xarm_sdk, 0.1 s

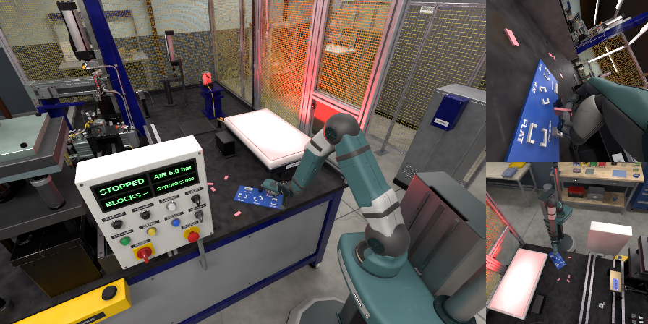R 326 -465 49, -2 -49 -87, 74 -59 32, 0, tips 18 36 106, 19 52 108, 6 44 65. Base. Camera 501 415 871, -5 -81 -58, -100 7 -1
arm.set_servo_cartesian([326.4, -464.7, 48.5, 159.9, 22.1, 43.6])
arm.set_gripper_position(0)
arm.move_thumb(17.6, 36.1, 106.4)
arm.move_index(19.0, 52.3, 108.1)
arm.move_middle(6.2, 44.2, 65.4)
base.move(0.0, 0.0, 0.0)

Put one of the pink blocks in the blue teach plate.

arm.set_servo_cartesian([315.4, -477.2, 51.2, 162.0, 30.5, 48.1])
arm.move_thumb(17.9, 39.3, 105.2)
arm.move_index(19.2, 49.0, 106.0)
arm.move_middle(6.1, 44.3, 64.9)
base.move(0.1, 0.0, 0.0)
